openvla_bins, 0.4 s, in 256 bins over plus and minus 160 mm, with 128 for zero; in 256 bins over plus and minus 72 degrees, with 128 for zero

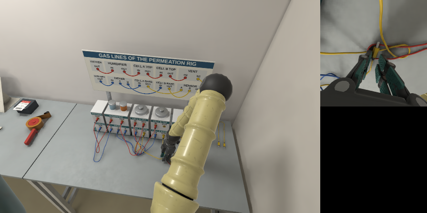R 34 343 1195, -20 75 63, 29 66 -69, 21. Camera 1945, 3 -73 -68

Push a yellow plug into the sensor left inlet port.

128 129 128 127 128 128 6
